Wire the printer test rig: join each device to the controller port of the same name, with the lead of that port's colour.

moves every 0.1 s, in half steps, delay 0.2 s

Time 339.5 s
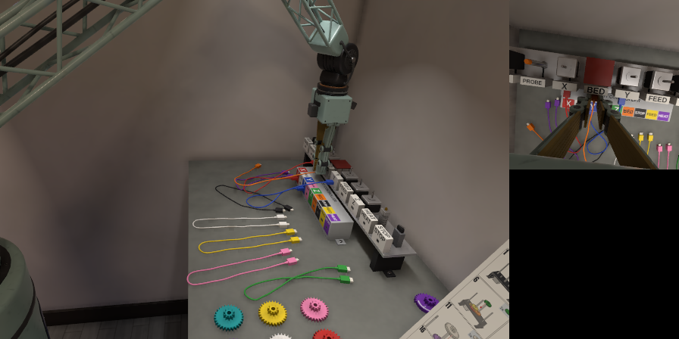C527 R561616492502600500517500401021e485464429

hold
hold
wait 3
R488482510500500500509
R471464522
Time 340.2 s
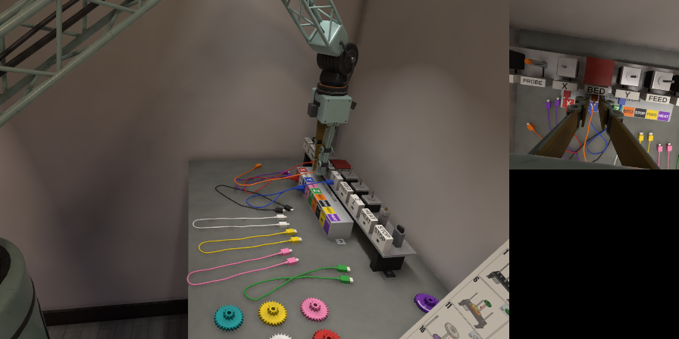C527 R561615492502600500517500401023e485464429

R447466549500490500500
R431486572499478501500
R421502585499464501500
R417502587499452501500
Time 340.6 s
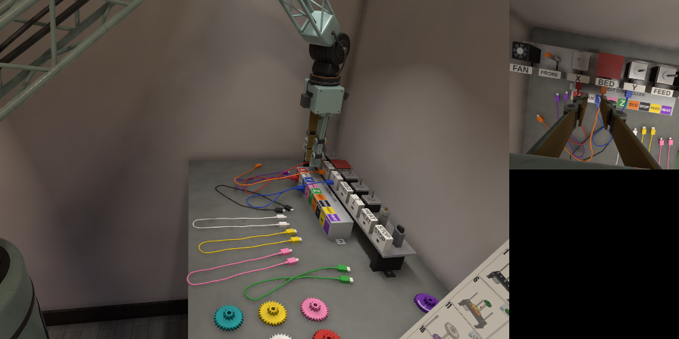C527 R552610501502600501524500403032e479461433

R419502585499444501500
R420506587500442503500
R420506587500444503500
R423508584502446504500
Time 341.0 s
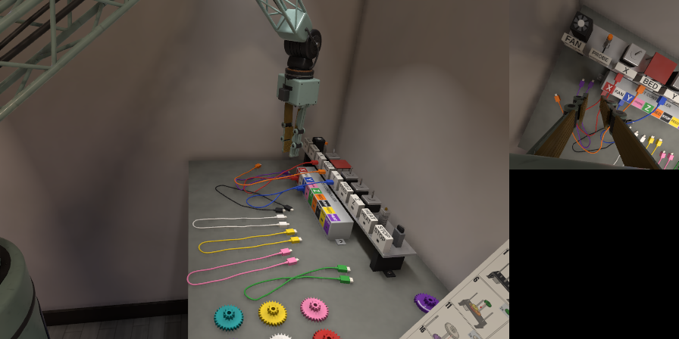C527 R535611519501600499558499418032e469462444

R428518578502454504500
R439524567501466501500
R456520549501480501500
R471516530
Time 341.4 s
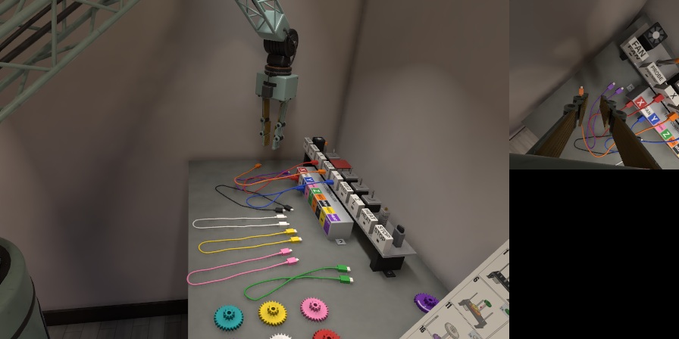C527 R519614536501600498582499443032e462467454

R486508514504498501500
R494502506
hold
R501500501
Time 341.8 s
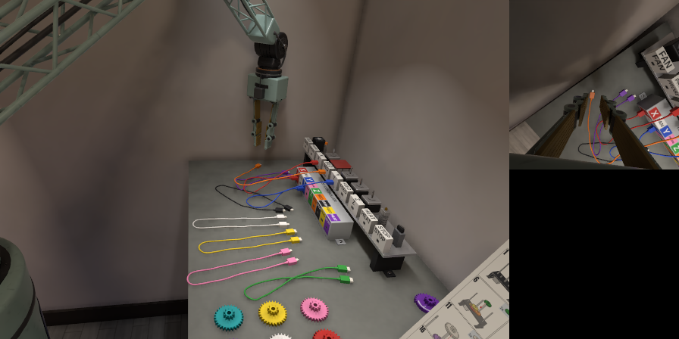C527 R516616539500600499584499445032e460469457

hold
hold
R491518492500502500494
R484538485500504500500
R480560484500506500500
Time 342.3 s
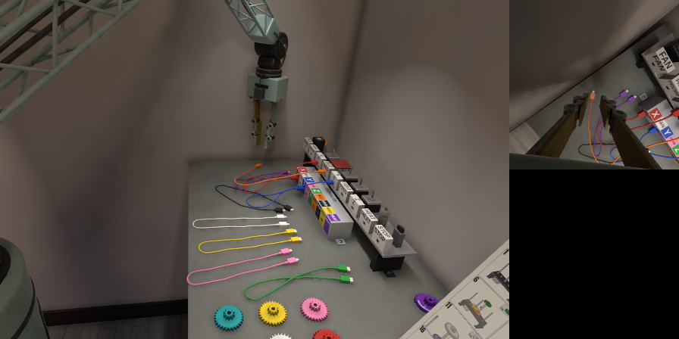C527 R516616540500600500583500445032e460469457

R486568489500508500500
R491568492
R497560497
R499542499
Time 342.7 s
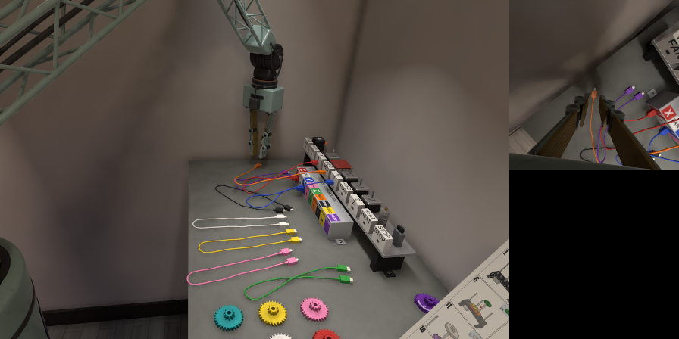C527 R513628537500600500581500441026e461473459

R500526500
R500512500
R500504500
hold
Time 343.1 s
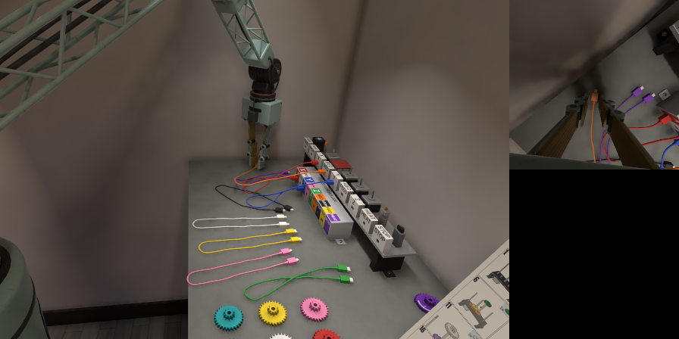C527 R512637536500600500581500441026e462476461

R500500500500500500474
hold
R500500500
hold
hold
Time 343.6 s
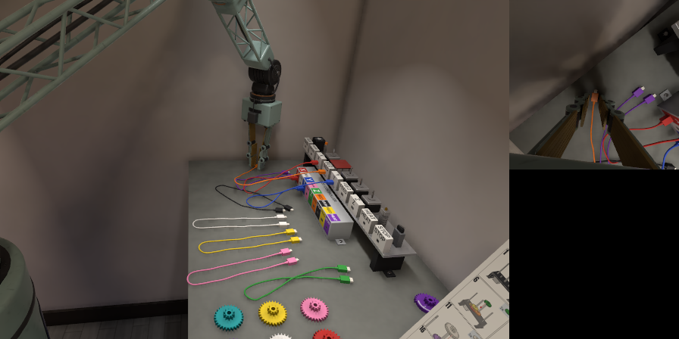C527 R512637536500600500581500441023e462477461

hold
hold
hold
R500474500
R500444500
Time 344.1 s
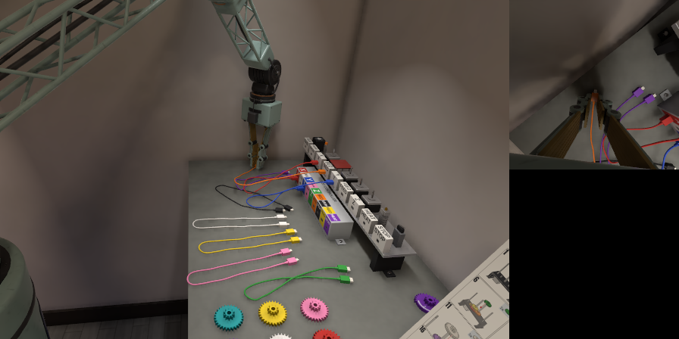C527 R512637536500600500581500441015e462476461

R500414497500506500500
R505406491500514500500
R515410467499522501500
R527422443499526501500
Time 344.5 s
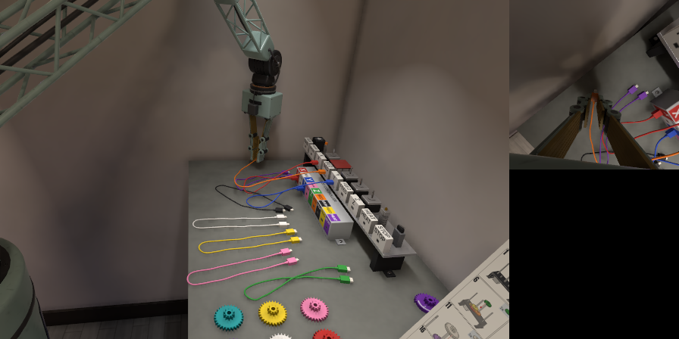C527 R513622536501600501578500437015e459467456

R538454417499528501500
R541482401499530501500
R544498396499534501500
R546500397497536500500
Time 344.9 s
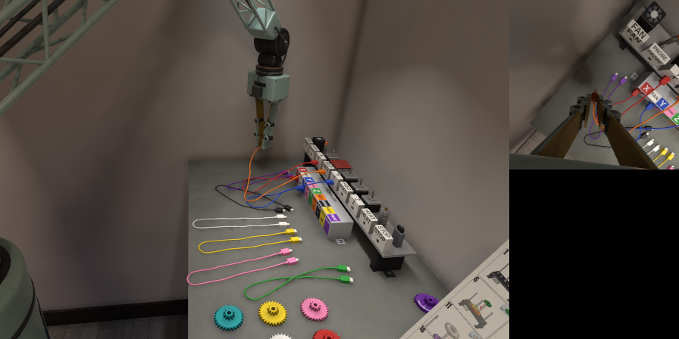C527 R519611520501600501564501423015e461456444

R546498397497534500500
R547500396496534499500
R545500394496534499500
R544502396497532500500
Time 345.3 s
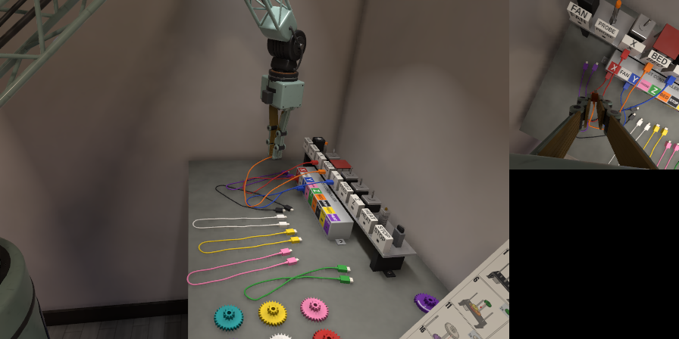C527 R528611502500600502546501411015e467450432

R546500397497528500500
R546500397499524499500
R543508397496520499500
R542520404496514499500
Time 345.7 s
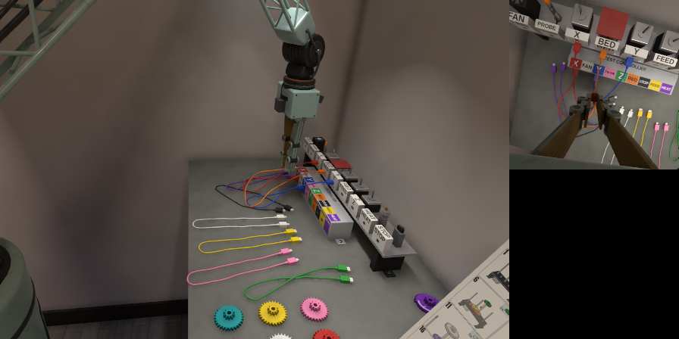C527 R538611478501600502523502403015e473445420

R531550433
R516578466
R504584490497500497500
R503570500
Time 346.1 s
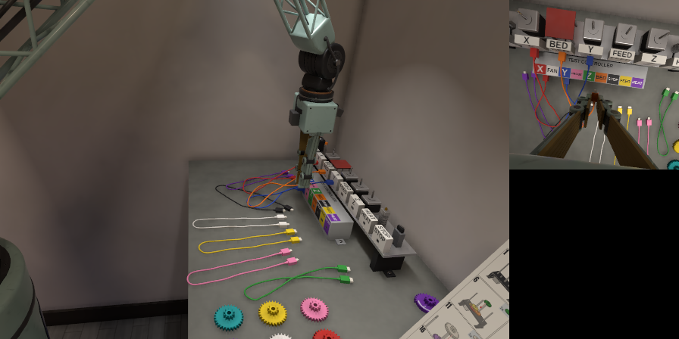C527 R545618463500600501517501401015e480448415

R506544503
R511526503
R510508501
R504502501
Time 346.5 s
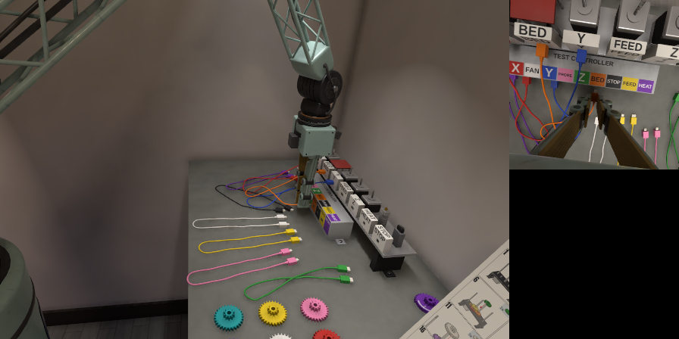C527 R546631463501600500517499401015e485455419

hold
hold
R503500500
R507500501
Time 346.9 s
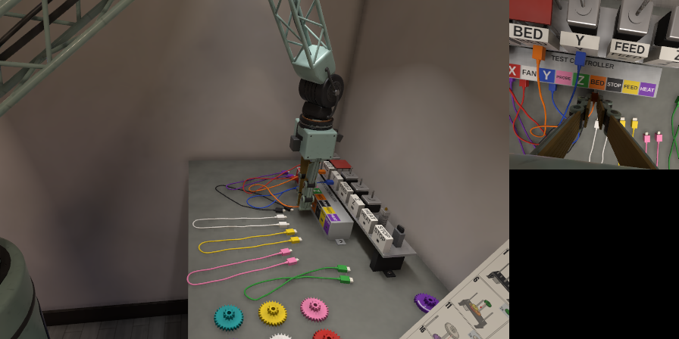C527 R546631463502600500517500401015e485455419

R510500501
R511500503
R511500503
R514500502
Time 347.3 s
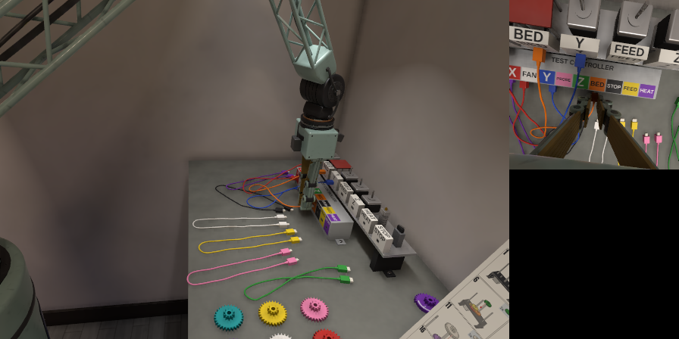C527 R548631463501600500517500401015e486456419

R518500504
R521500504
R518500504
hold
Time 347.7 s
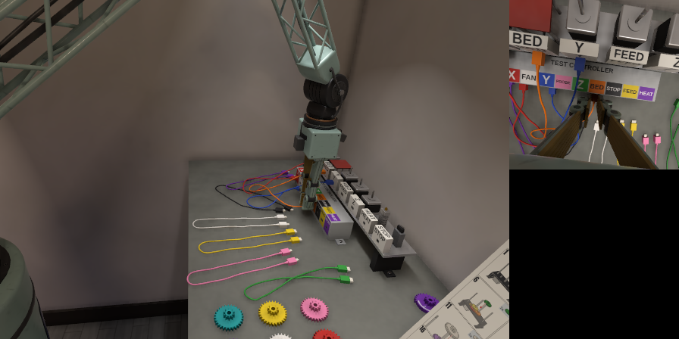C527 R549631463500600499517499401015e487457419

hold
R504500501
R497500500
hold
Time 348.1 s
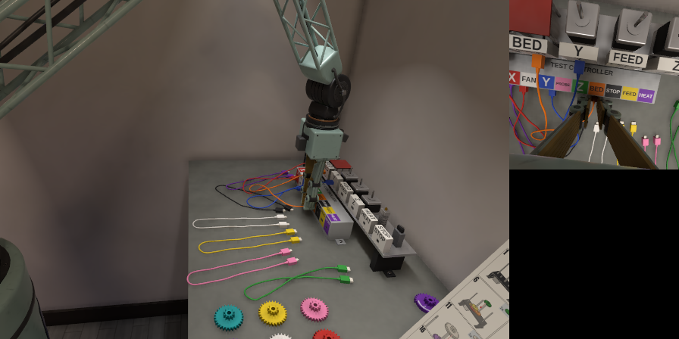C527 R550631464500600500517500401015e487457419

R497500500
hold
hold
R499500499500500500510
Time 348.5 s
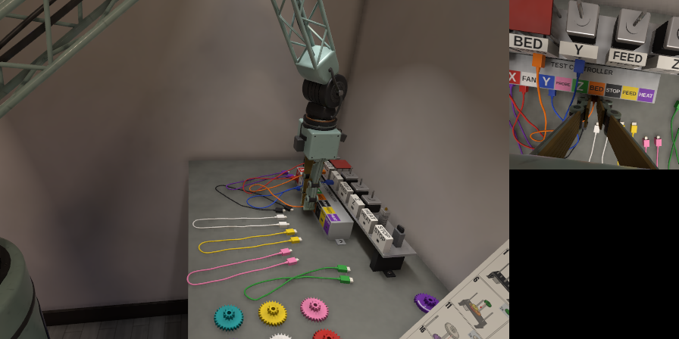C527 R550631463502600500517500401015e486457419

R500500500500500500508
hold
R500500500
hold
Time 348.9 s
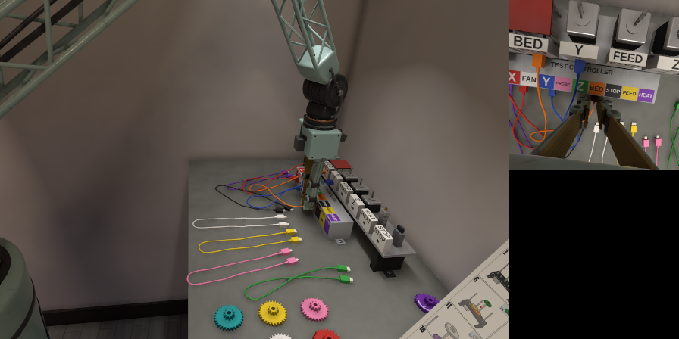C527 R550631464502600500517500401023e486456419

hold
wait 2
R499476499
R497450500500502500503
R491424497
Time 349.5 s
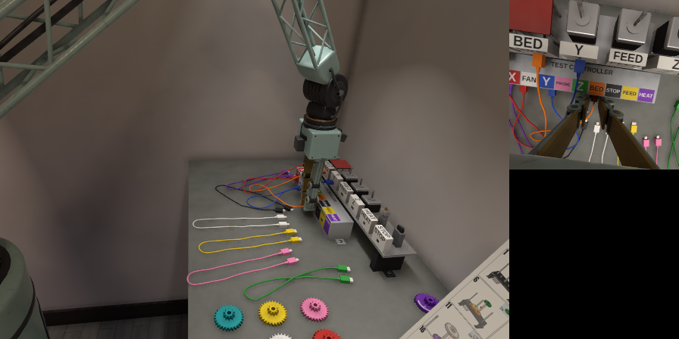C527 R550630463502600500517500401023e486456418

R484422493500502503500
R461434483499504504500
R441452472
R433478469499504504500
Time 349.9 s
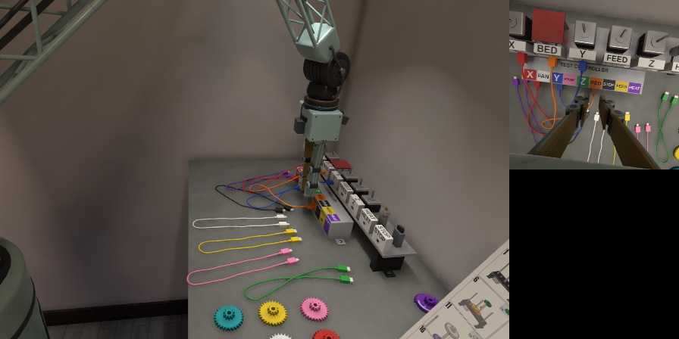C527 R544614461501600500514500401026e478445413

R437492470
R456504480
R469504487
R486502495
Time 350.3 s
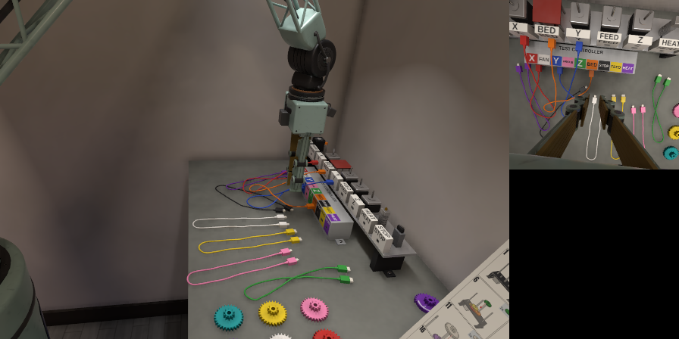C527 R533612456501600501513500401026e471438409

R494500497
hold
hold
hold
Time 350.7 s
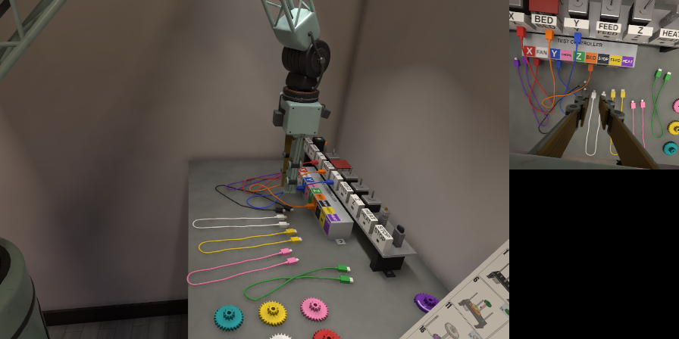C527 R532612455500600500513500401026e471437409

R490522499500500500497
R479546496
R473572496
R476580496
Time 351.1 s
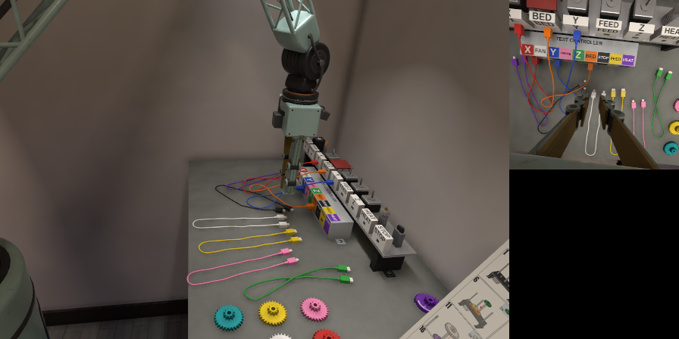C527 R529618455500600500513500401023e472439411

R486580498
R496570499
R500550500
R500532500
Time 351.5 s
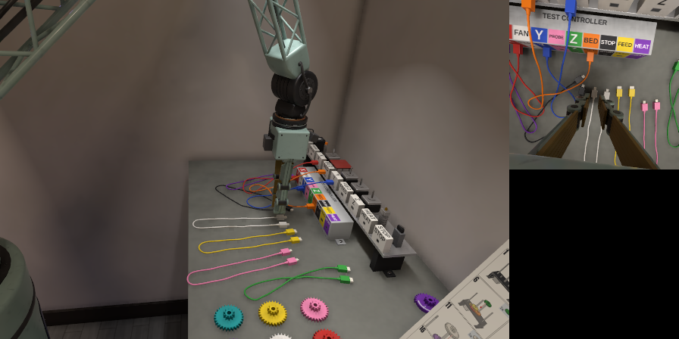C527 R527632454500600500513500401023e478447417

R500514500
hold
hold
R500500500500498500477
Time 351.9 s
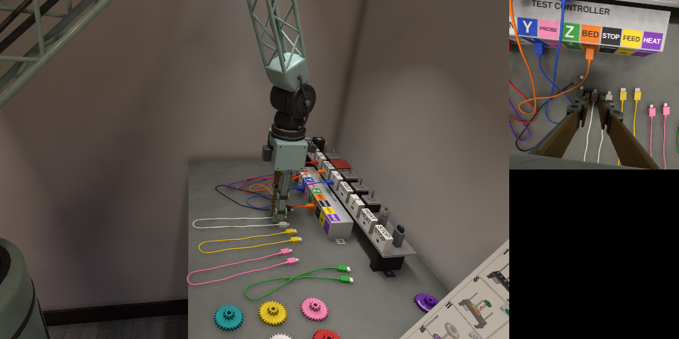C527 R527637454500600500513500401023e480450418

R500500500
R500500500500500500500
hold
hold
hold
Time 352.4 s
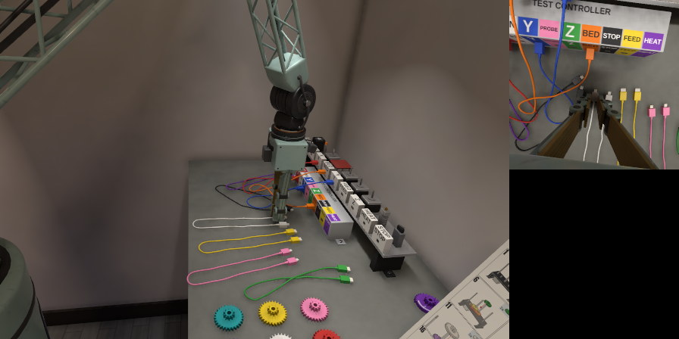C527 R527637454500600500514500401015e480450418

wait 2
R500474500
R500444500
R499414501
R503408508
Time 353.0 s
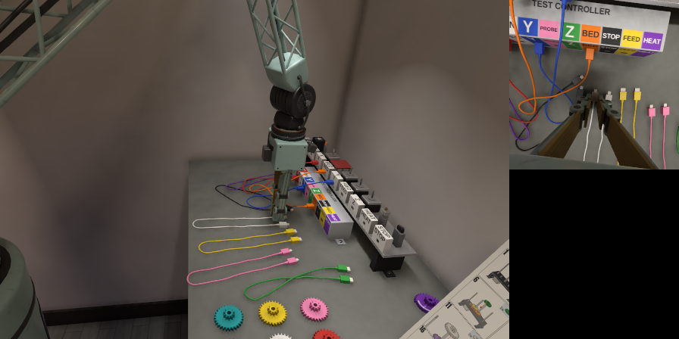C527 R527631454500600500514500401015e477447416

R511410532499498501500
R518422562
R525454587497498500500
R529482603499498499500
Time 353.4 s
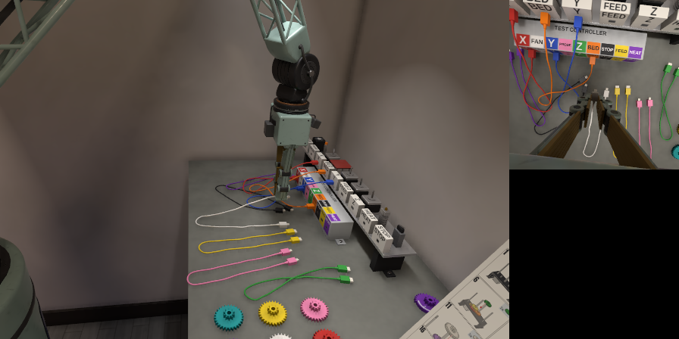C527 R528615458500600501514500401015e469438413

R532500611
R531504612503498497500
R531510610
R528522604506498497500
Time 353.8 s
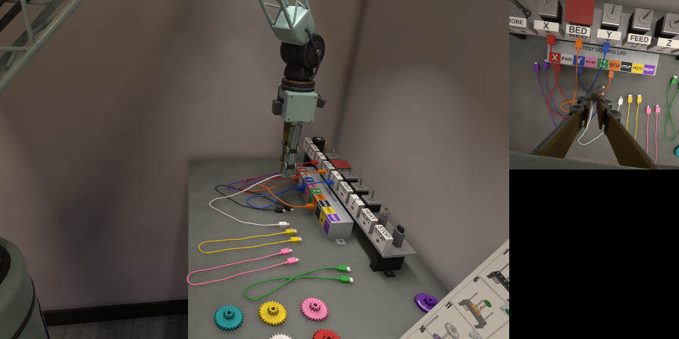C527 R534611479500600498515498401015e470447424

R522554573506498497500
R511580541
R505586515
R503570503
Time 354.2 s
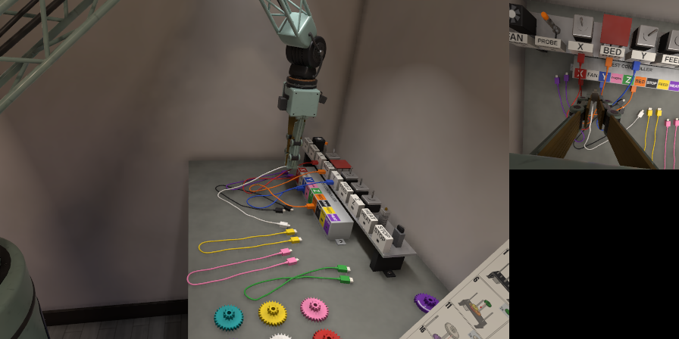C527 R539620497501600498516498401015e475459435

R506548500
R510528501
R509512503
hold
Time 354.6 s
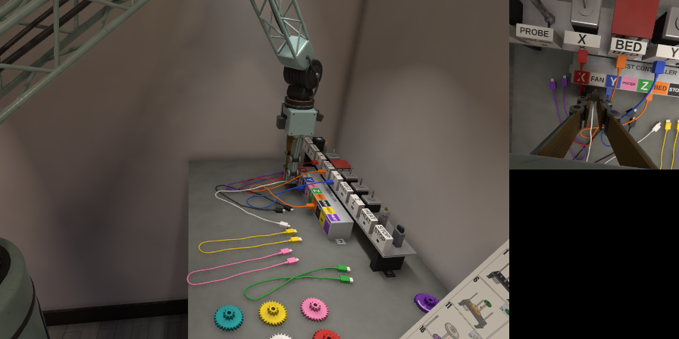C527 R540630498501600500516500401015e478464438

hold
hold
R503500500
R506500500
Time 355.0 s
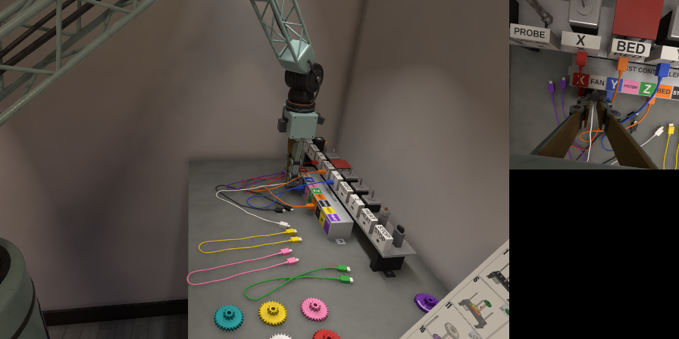C527 R540631498502600500516500401015e478465438

R510500501
R511500503
R511500503
R514500502
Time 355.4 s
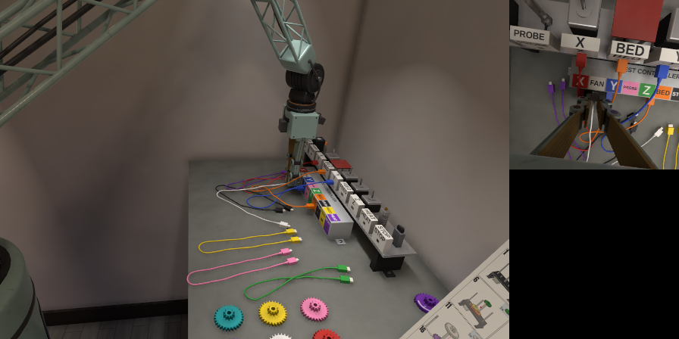C527 R542631498501600500517500401015e479466438

R518500504
R521500504
hold
R516502504
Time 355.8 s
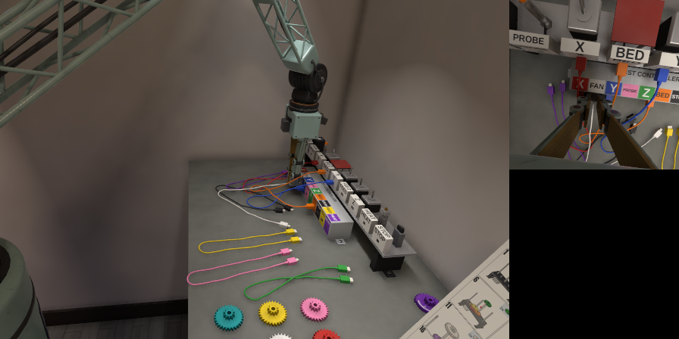C527 R543631498500600500517500401015e481467438

hold
hold
R504502501
R497502500
hold
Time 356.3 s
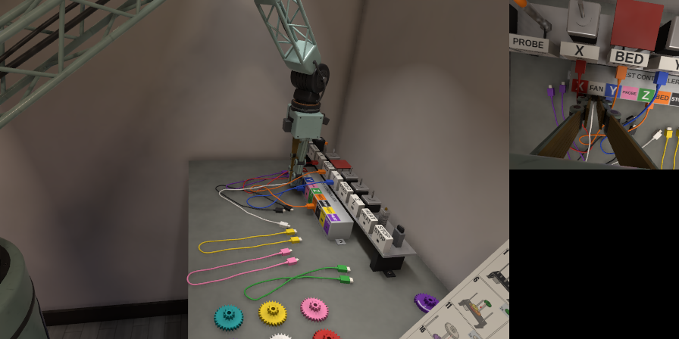C527 R544631498500600500517500401015e481467438

hold
R499500499
hold
R499500499500500500510
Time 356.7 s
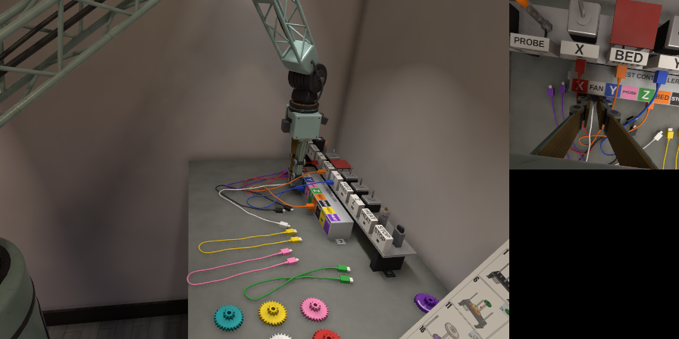C527 R544631498502600501517500401015e480466438

R499500499500500500508
R500500500
R501500501
hold
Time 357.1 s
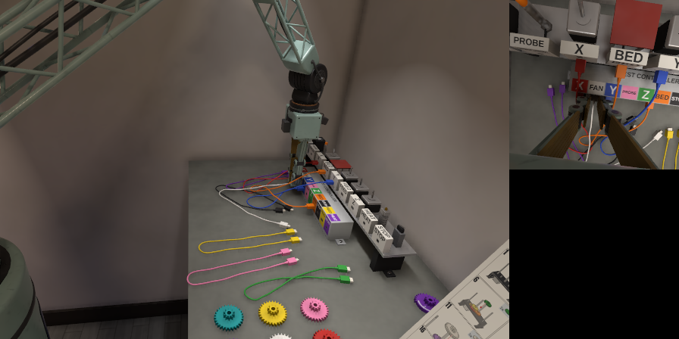C527 R543631498502600501517500401023e480466437

hold
hold
hold
R499470499500500500503
R497438497
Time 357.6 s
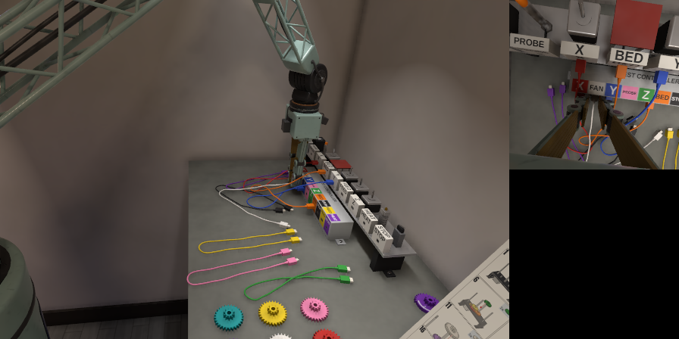C527 R544631498502600501517500401023e480466438

R492408482500506500500
R489408465499514501500
R486434431499522501500
R481464401499528501500
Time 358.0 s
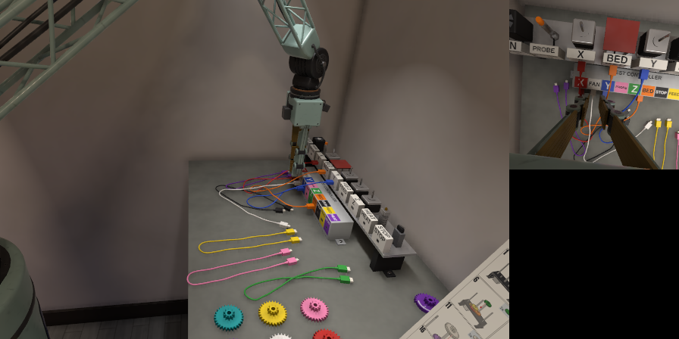C527 R542614494502600501510500401026e475456431

R480490384499534504500
R479496383499536504500
R479500383499534504500
R477502385497532503500
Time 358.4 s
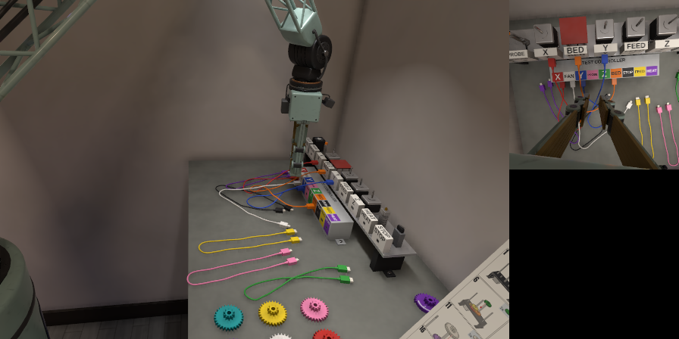C527 R538611474502600501490501401026e472444418

R480504390496528504500
R484506404496522504500
R488506431496512502500
R490506455496506502500
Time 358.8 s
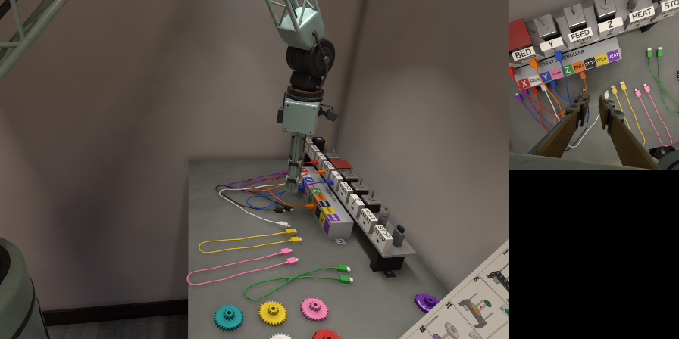C527 R534611452501600502470502405026e472437406

R495504479
R500502489
hold
hold
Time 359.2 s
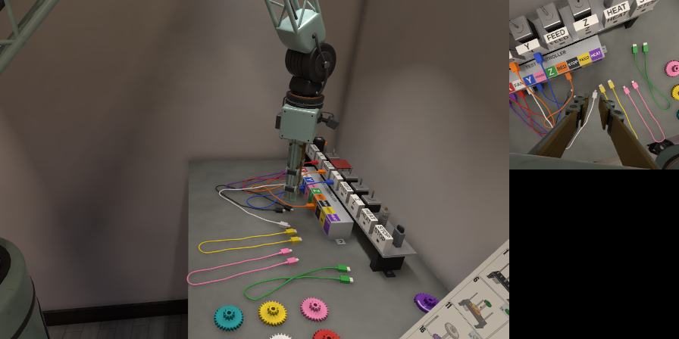C527 R533612445500600501468501405026e472435403

R500502500
hold
R497504500
R492522503500502500500
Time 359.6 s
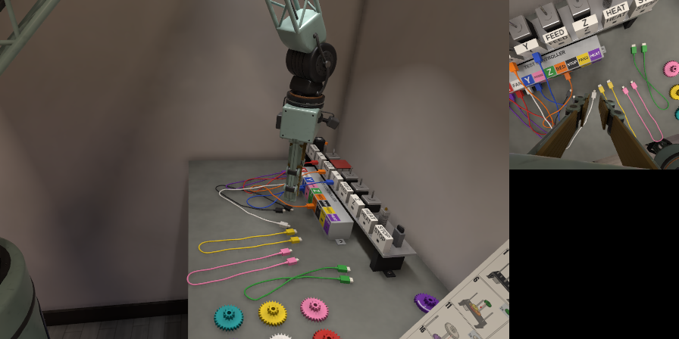C527 R533612445500600500468500405026e472436404

R483544506
R479568508500502500500
R480580506500502500500
R486580503500502500500
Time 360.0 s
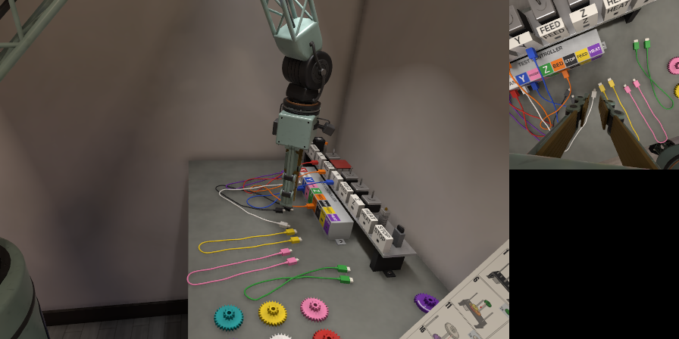C527 R530622446500600500467500406026e475439407

R493570502
R497548500
R500532500
hold
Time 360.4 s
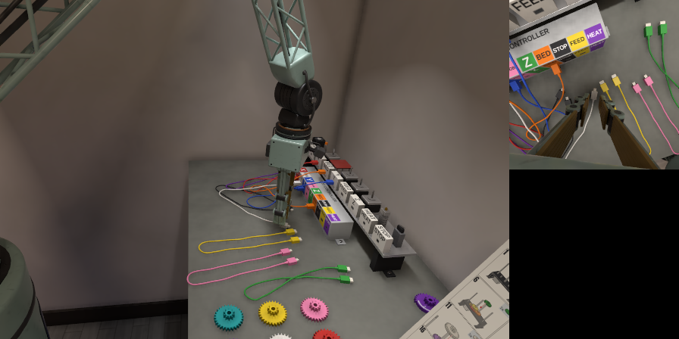C527 R529635447500600499466499406026e481448413

R501504499
hold
R501500501500500500474
hold
